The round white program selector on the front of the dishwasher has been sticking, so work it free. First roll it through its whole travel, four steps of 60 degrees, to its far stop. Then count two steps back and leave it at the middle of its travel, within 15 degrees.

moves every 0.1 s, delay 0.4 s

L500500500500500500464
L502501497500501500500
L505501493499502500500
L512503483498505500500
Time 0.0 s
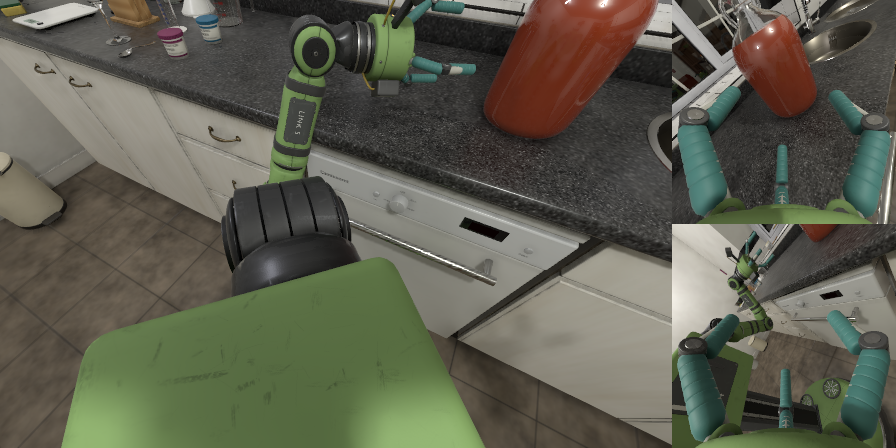C553 R592562250462511592590528534102e573605169 L549544367598511518518498402102e473602338

L519505473496509500500
L527508461493512500500
L534510451491515500500
L539512441488518501500
L543513433486519502500
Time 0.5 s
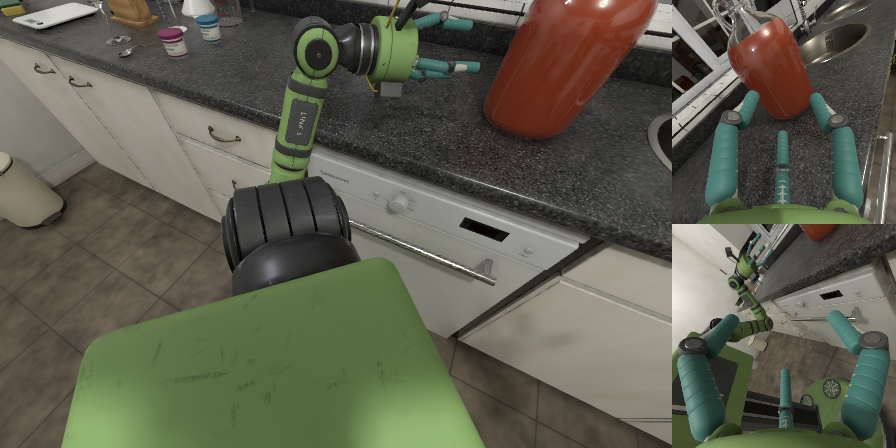C553 R592562250461511592590528534102e573605169 L551544364598511515515497401066e473602337

L545514427483520503500
L546515424480520504500
L545517423477519505500
L543519424475517507500
L541521424473515507500
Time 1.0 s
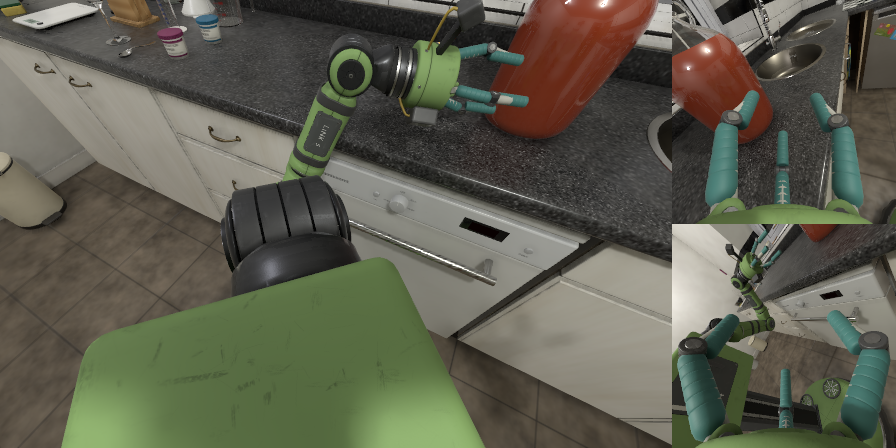C553 R592562250462511592590528534102e573605169 L565549343599512492494483402066e477603337

L539524425471513508500
L535531427468511508500
L531538429465508509500
L523547438462502508500
L513556449461496506500
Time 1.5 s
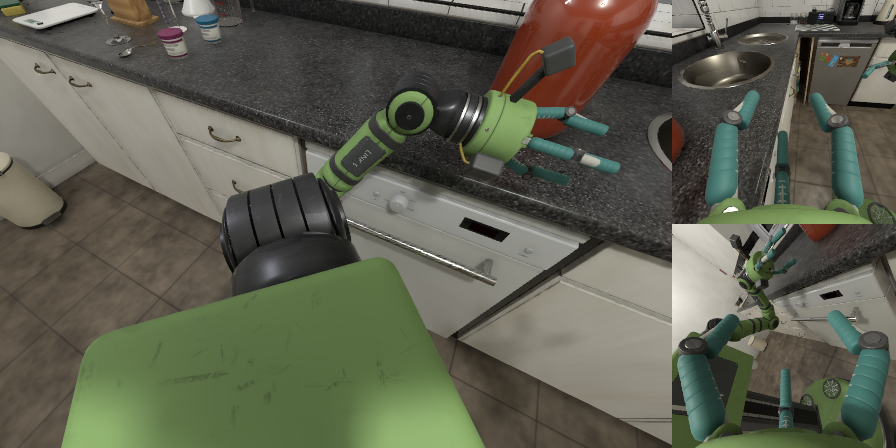C553 R592562250462511592590528534102e573605169 L582556314593513465475452416066e486604338

L500562466462489504500
L488565482464484503500
L475564498466478502500
L466561509467474502500
L457555519467470502500
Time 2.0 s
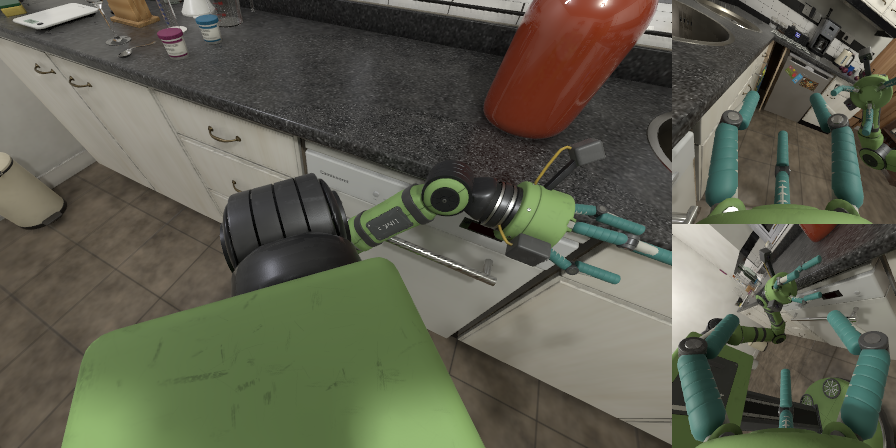C553 R592562250461511592590528534102e572605169 L592573289590502456477417450066e492618319

L451548525464468502500
L447539530462468500500
L446532533460468497500e438460505
L446526535458469494500e449465529
L446520537455470489500e462471528
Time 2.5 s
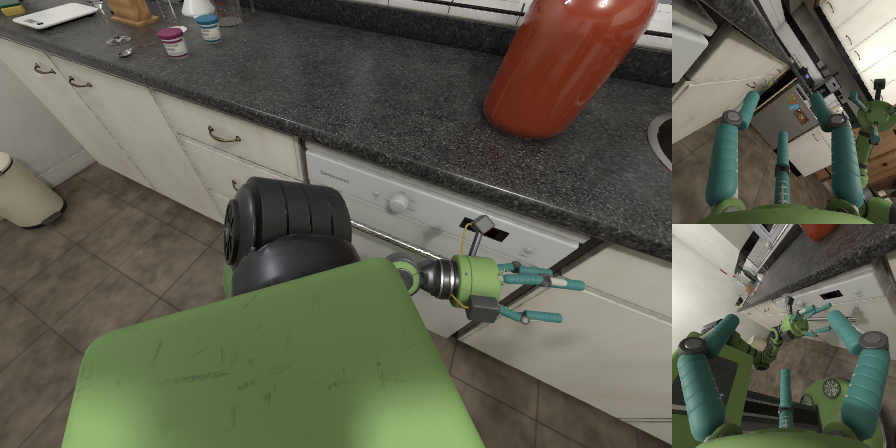C553 R592562250461511592590528534102e573605169 L582596289599490488488401488066e463621282

L447514539453471483500e473477519
L448509541452473476500e481482508
L452506544453474471500
L455505546455476466500
L460505548459477464500
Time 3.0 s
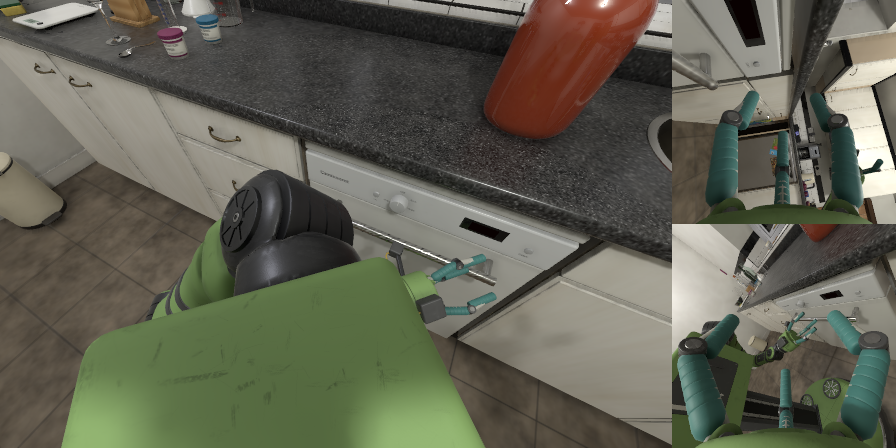C553 R592562250461511592590528534102e573605169 L561607302593491535477410537066e439606280

L464506548462478464500
L469507546468478468500
L473507542473479474500
L479507534479481481500
L485506525485486488500
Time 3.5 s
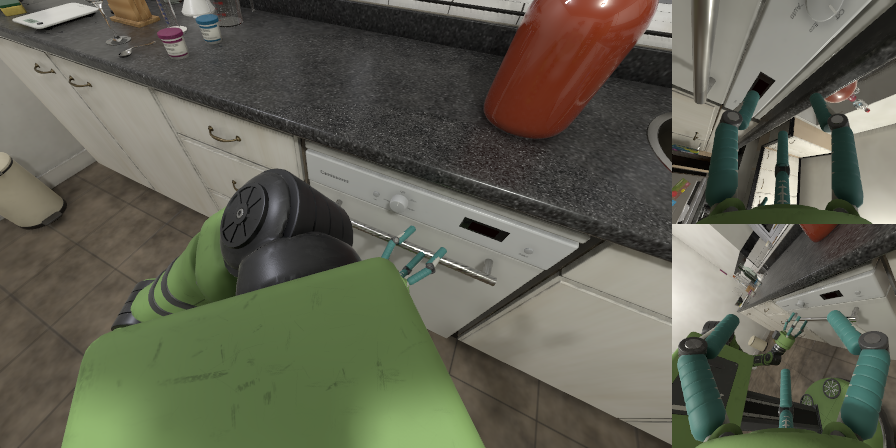C553 R592562250461511592590528534102e573605169 L543610319571491570433461563066e434601282

L491504515491491494500
L495502508
L498501503498498499500
hold
hold
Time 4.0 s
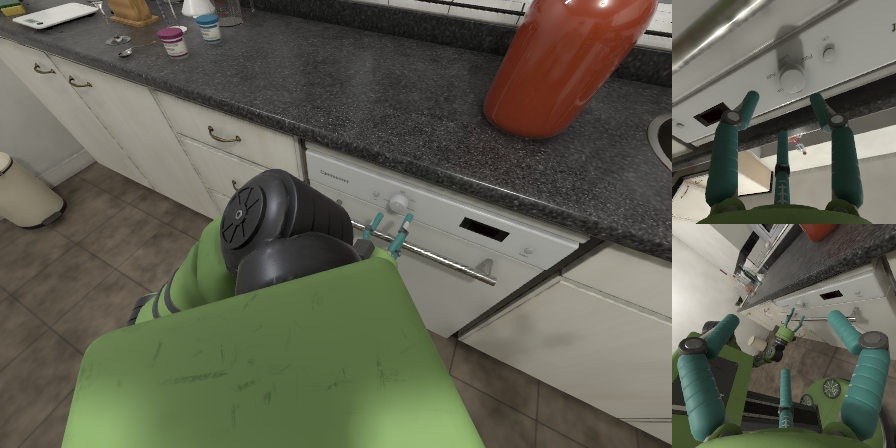C553 R592562250461511592590528534102e573605169 L533613334549498587413503549066e436603278

L501500502
L502501509
L504503518
L506505527
L508506531
L509505529
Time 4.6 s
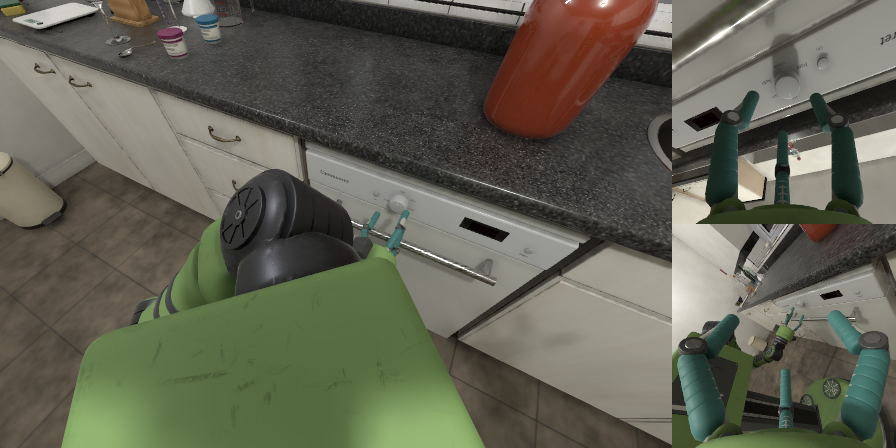C553 R592562250461511592590528534102e573605169 L532613335547500588412506547066e437603277

L508503522
L505501513
hold
L501500502
hold
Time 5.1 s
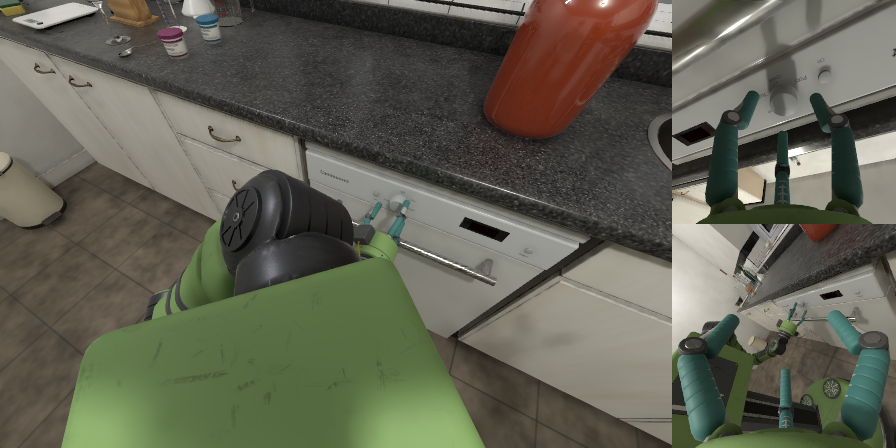C553 R592562250462511592590528534102e573605169 L535615344547500588412506547066e439606282

hold
hold
L500500500500499500460
L500500500500499500460
L500500500500500500461
hold
